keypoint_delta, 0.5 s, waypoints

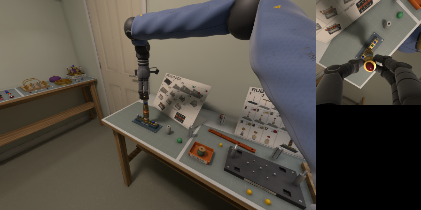R -77 300 684, 0 100 0, -2 0 -100, 25, tips 0 -23 176, 15 25 178, -15 24 177. Base. Head 2 28. Camera 1365, 0 47 88, 100 0 0

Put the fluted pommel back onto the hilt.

R502499499526500470477501526t500526489i500478492m500480492 B500500500
